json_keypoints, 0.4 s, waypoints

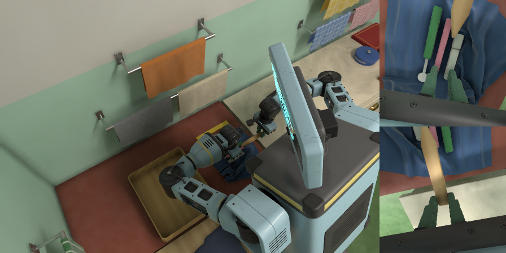R 353 -182 75, 0 0 -100, 99 -10 0, 21. L 370 4 42, -2 -14 -99, -100 8 1, 21. Base. Camera -16 511 1220, 45 -32 -83, -61 -79 -3
{"right": {"points": [353.4, -181.8, 194.8, 332.8, -179.7, 74.8, 373.4, -183.9, 74.7]}, "left": {"points": [371.9, 20.3, 160.9, 349.5, 5.8, 42.2, 390.2, 2.3, 41.9]}, "base": [0.0, 0.0, 0.000]}

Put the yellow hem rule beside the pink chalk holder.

{"right": {"points": [353.4, -181.5, 195.0, 337.6, -179.9, 75.0, 368.5, -183.1, 74.9]}, "left": {"points": [435.1, -1.4, 149.5, 410.8, -39.8, 36.5, 451.5, -43.4, 36.4]}, "base": [0.2, 0.0, -0.001]}
